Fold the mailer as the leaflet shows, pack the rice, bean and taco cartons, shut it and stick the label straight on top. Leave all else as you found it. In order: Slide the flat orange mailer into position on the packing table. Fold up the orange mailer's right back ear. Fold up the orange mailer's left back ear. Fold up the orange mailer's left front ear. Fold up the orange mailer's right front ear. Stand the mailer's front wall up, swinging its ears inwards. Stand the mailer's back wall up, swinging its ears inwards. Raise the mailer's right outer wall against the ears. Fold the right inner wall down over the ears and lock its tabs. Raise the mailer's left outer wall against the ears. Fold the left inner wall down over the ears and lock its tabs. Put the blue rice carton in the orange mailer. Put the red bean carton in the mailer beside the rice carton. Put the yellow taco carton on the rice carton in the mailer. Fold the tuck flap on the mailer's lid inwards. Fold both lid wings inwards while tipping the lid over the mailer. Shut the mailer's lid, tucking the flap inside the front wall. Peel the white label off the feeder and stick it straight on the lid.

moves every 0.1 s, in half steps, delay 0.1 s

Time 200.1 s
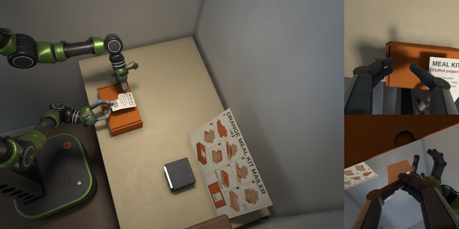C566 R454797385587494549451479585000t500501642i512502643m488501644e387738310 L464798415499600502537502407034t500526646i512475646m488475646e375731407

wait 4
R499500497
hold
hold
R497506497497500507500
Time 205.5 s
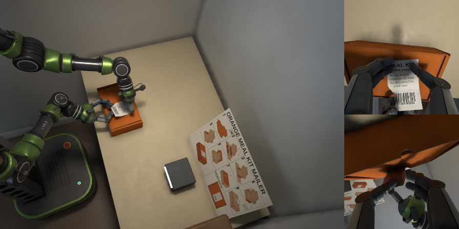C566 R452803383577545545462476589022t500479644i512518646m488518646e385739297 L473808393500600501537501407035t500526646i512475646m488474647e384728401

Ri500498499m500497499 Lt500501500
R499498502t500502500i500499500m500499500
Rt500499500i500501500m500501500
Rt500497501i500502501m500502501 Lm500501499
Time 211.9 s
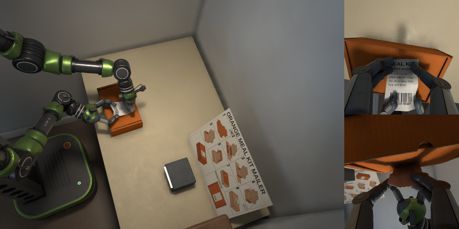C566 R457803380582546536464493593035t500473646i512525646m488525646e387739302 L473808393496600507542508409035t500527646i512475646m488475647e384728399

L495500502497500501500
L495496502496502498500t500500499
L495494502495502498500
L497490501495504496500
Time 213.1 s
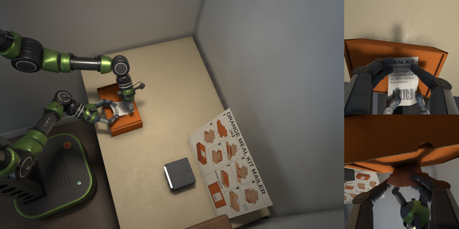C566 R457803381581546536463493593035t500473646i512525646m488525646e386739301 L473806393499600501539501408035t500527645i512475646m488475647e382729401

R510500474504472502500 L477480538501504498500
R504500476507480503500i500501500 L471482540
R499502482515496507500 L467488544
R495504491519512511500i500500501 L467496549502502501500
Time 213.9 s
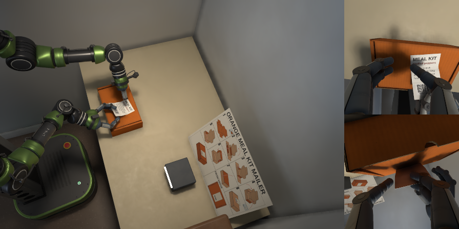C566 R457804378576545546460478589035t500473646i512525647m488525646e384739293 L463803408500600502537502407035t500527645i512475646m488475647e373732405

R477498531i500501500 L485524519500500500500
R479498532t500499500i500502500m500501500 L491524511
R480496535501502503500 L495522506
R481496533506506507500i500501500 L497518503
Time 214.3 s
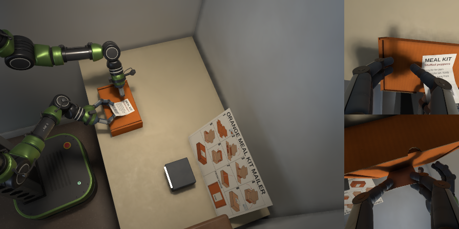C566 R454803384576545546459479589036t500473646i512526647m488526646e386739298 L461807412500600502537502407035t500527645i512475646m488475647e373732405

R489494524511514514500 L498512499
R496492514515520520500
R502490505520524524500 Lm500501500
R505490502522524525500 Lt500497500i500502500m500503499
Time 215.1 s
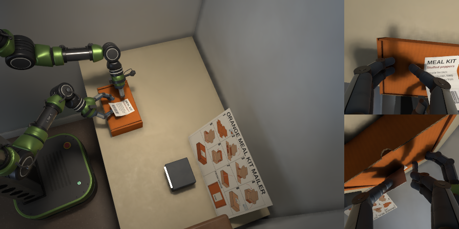C566 R453802388574555538488455589037t500473646i512526647m488526646e387739303 L461809412500600501537501407026t500522644i512479645m488480645e373732406

R508492497522524525500i500499500m500499500 Lt500501501i500498501m500498501
R508494497522526525500t500502500i500498500m500498500 Lt500502501m500497501
R507496494521526527500t500504499i500497500 Li500497501
R507496494521526527500t500502500m500498500 Lt500503501
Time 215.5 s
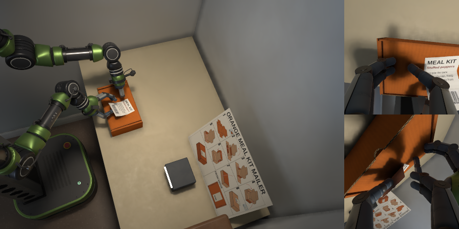C566 R455801387571562534509444583034t500474646i512525647m488525646e388738303 L461809412500600501537501407026t500522644i512479646m488478646e373732406

R508496493521524527500t500505499i500497499m500497500 Li500497501m500498501
R508496493522524525500t500501500i500498500 Lm500498500
R508498493522526525500t500503500i500497500 Lt500503501
R508498493522526525500t500506498i500494499m500496499
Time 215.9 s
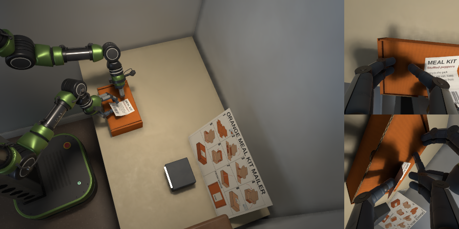C566 R456800386566568532529437572028t500478645i512522646m488522646e389738303 L461809412500600501537501407028t500522644i512479646m488477646e373732406

R505500494521526527500t500501500i500499500m500499500
R506500492521526527500t500505499i500497499m500496499
R506500492521526527500t500499501i500500501m500501501 Li500497500
R506500492522526525500t500503499i500497499m500497499
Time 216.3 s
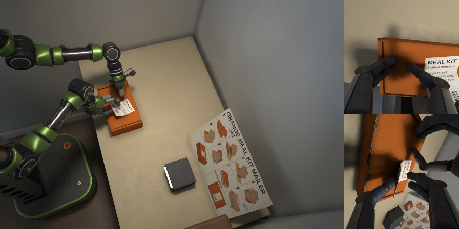C566 R457801385560574531550435558020t500482644i512519646m488520646e390738303 L461809412500600502537501407028t500522644i512479646m488476646e373732406

R503500493522524525500t500499500i500500501m500500501
R503502493520524524500t500505499i500496499m500496499 Li500498501
R502500495514516517500t500499501i500501501m500501501
Rt500503499i500497499m500497499 Lt500503501
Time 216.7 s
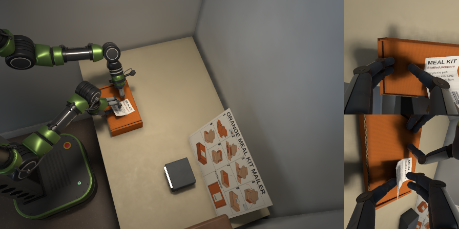C566 R458801384553578532566438542016t500484644i512517646m488518646e390738303 L461809412500600501537501407029t500522644i512477646m488476646e373732406

Rt500496502i500502501m500501501
hold
Rm500501501
Rt500499500
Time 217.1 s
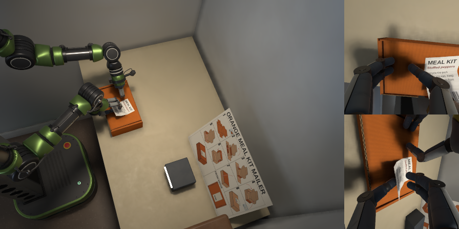C566 R458801383552579533569439539020t500481646i512518647m488519647e390738303 L461809412500600502537502407029t500522644i512477646m488476646e373732406

hold
R499500497
hold
hold
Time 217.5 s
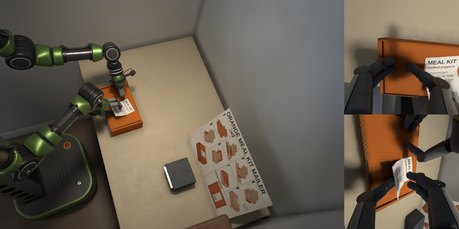C566 R458801383552579533569439539021t500481645i512519647m488519647e390738303 L461809412500600502537502407029t500522644i512477646m488476646e373732406

R497500497t500505500i500495500m500495500
R495502496
R494504495t500505500i500494500m500495500
R493504497t500505500i500494500m500495500
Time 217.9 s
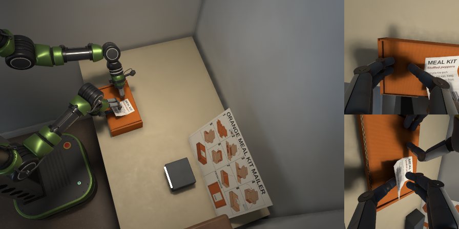C566 R458801383552579533569439539013t500485645i512515647m488515647e390738302 L461809412500600502537502407029t500522644i512477646m488476646e373732406

R493504497t500505500i500494500m500495500
R493504497t500505500i500494500m500494500
R494504495t500505500i500494500m500494500
R494504495t500505500m500494500
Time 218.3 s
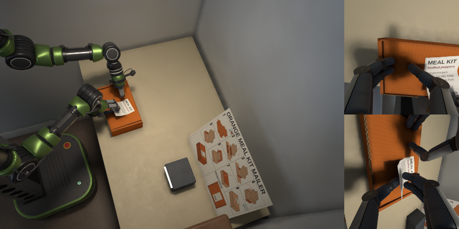C566 R457802382552579533569439539001t500491646i512508647m488509647e389739301 L461809412500600502537502407029t500522644i512477646m488476646e373732406

Rt500504498i500496498m500496498
Rt500510494i500491495m500492495
Rt500516491i500487493m500488493
hold
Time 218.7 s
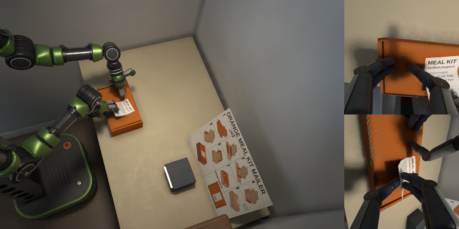C566 R456803382552579533568439539000t500493645i512506647m488507646e389739301 L461809412500600502537502407029t500522644i512477646m488476646e373732406

Ri500487494m500488494
hold
hold
R500494500
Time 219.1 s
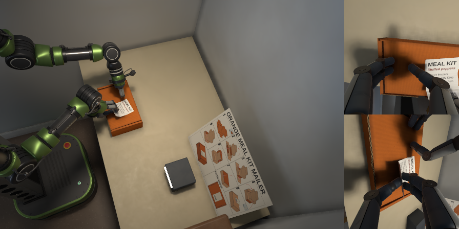C566 R456803382552579533569439539000t500494644i512506646m488506646e389739301 L461809412500600502537502407029t500522644i512477646m488476646e373732406

R500486500
R502478501
R502476501500502500500
R501476503502504496500
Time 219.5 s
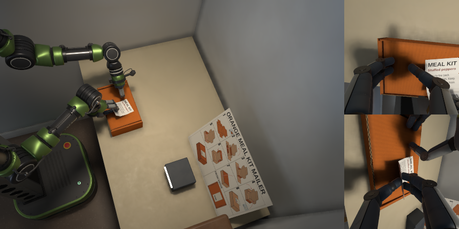C566 R456801382552579533569439539000t500494644i512506646m488506646e389739301 L461809412500600502537502407029t500522644i512477646m488476646e373732406

R498478505504508491500
R493484510508512482500
R490490513510516474500
R491494516511518470500
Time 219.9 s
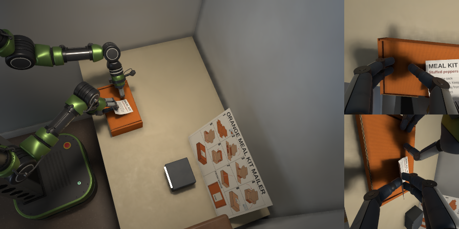C566 R456797383558575532566433534000t500494644i512506646m488506646e387739299 L461809412500600502537502407029t500522644i512477646m488476646e373732406

R491496516512518468500
R491498509515514467500
R493498506516508465500
R494500499516504465500
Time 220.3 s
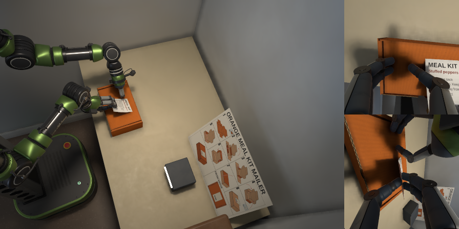C566 R455796386574560530555420523000t500494644i512506646m488506646e385739295 L461809412500600502537502407029t500522644i512477646m488476646e373732406

R495502498514500465500
R495502498514500465500
R495504498515500463500
R495504498515500463500
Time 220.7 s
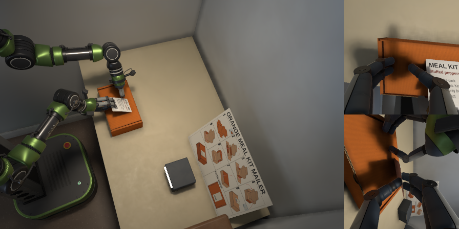C566 R455796386585540534537409515000t500494644i512506646m488506646e383739291 L461809412500600502537502407029t500522644i512477646m488476646e373732406

R495508498514498465500
R496506498511498476500
hold
hold
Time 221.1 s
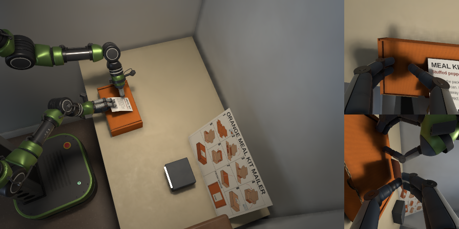C566 R455797385591522536520402508000t500494644i512506646m488506646e383739289 L461809412500600502537502407029t500522644i512477646m488476646e373732406

R498498499
hold
R498500499 L497502497
R502508501499500502500 L497494497
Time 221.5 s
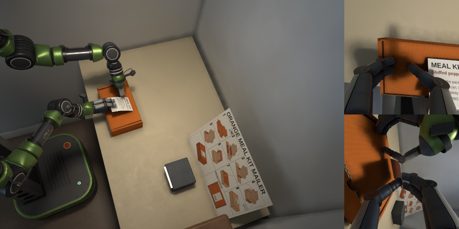C566 R455797385591521537520402508000t500494644i512506646m488506646e383739289 L461809412500600502537502407029t500522644i512477646m488476646e373732406

R505516502498502505500 L498484495
R504522502494502513500 L503474493
R498522499492502518500 L509468491t500502500i500499500m500499500
R493520497492500523500 L515468487
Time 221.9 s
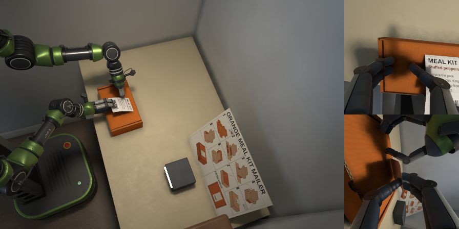C566 R455800386590526536524403509000t500494644i512506646m488506646e384739291 L461806411500600502537502407032t500525645i512476647m488476646e373732405

R491516496491500525500 L519470482
R493516497491500525500t500513494i500487494 L525478463
R495514498489500524500 L532488444
R495514498489500524500 L536496430
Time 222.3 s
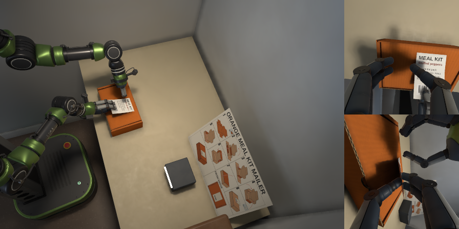C566 R454803385585540534537408514000t500494644i512505646m488506646e384739292 L465802407500600502537502407034t500526645i512475647m488475646e376731404

R495512498492500523500 L535502428
R496510498494500517500 L528512433
L519522443
L510528463
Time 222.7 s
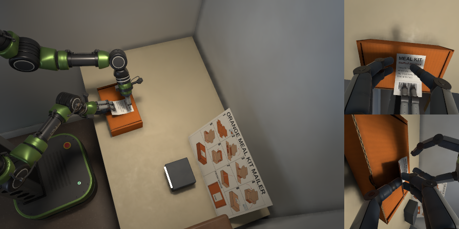C566 R454806385580551532548414518000t500494644i512505646m488506646e384739294 L471803396499600502537502407035t500526645i512475647m488475646e381729401

L502532481
L498530495
L498524499
L497516501
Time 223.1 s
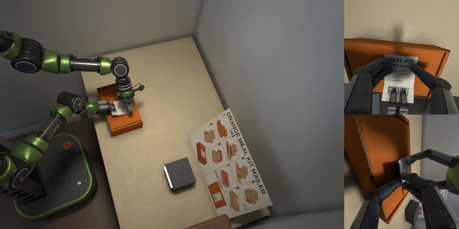C566 R454806385579552532548415519000t500494644i512505646m488506646e385739294 L472808392499600502537502407034t500526645i512475647m488475646e383728400

L497510501
Lt500501501
hold
hold
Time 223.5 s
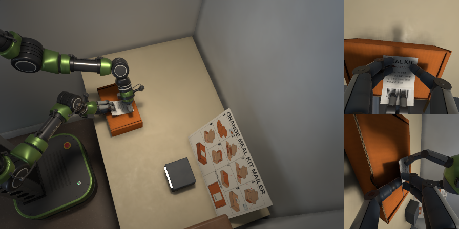C566 R454806385580552532548414519000t500494644i512505646m488506646e385739295 L472808392500600501537501407034t500525645i512475646m488475646e383728400

R498496499t500506497i500493497m500494498
R498494499t500499500i500499500m500499500 Lt500502501
R498494499t500498500i500502500m500501500 Lt500502502
Rt500498500i500503500m500503500
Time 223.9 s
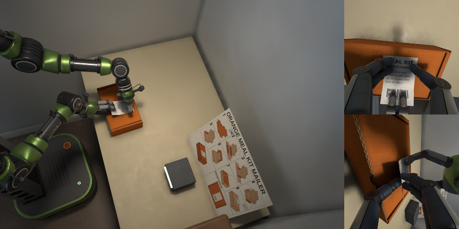C566 R454805385579552532548414519000t500492645i512506647m488507646e385739295 L472808392500600501537501407034t500525645i512475646m488475646e383728400

Rt500497500i500504500m500504500 Lt500503502
Rt500494500i500507500m500506500
Rt500493500m500505500
Rt500494500 Lt500504502
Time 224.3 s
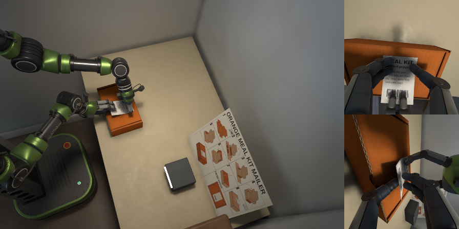C566 R454805385579552532548414519007t500487645i512511646m488511646e385739294 L472808392500600501537500407033t500525645i512475647m488475646e383728401

Rt500496500i500502500
Rm500501500
R498498499t500499500i500501500 Lt500505501
hold
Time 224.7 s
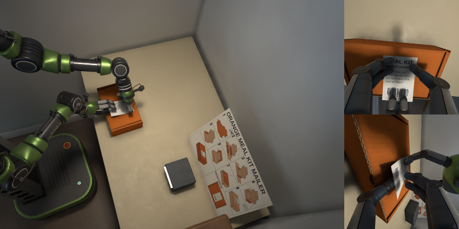C566 R454805385580552532548414519015t500481645i512514646m488514646e385739294 L472808392500600500537500407033t500525646i512475647m488475646e383728401

Rt500501500
Lt500505501
Rt500502500
hold
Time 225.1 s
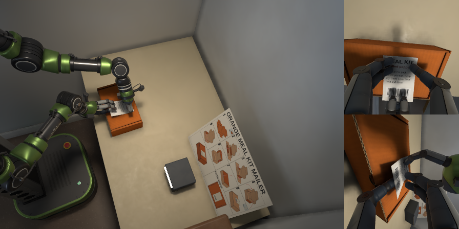C566 R453805385580552532548414519015t500482645i512515646m488514646e384739294 L472808392500600501537501407034t500526645i512475647m488475646e383728401

R491500496 Lt500505502
R482500492t500501500 Lt500506502
R473500488
R464498484
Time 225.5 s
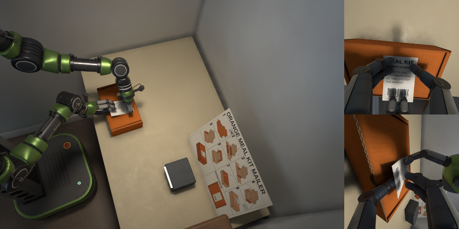C566 R453805385580551532548414519015t500482646i512515646m488514646e384739293 L472808392500600501537500407034t500526645i512475647m488475646e383728401

R460498482t500503499
R461498485
R456504485499500502500
R453510483498500505500t500499500 Lt500503501
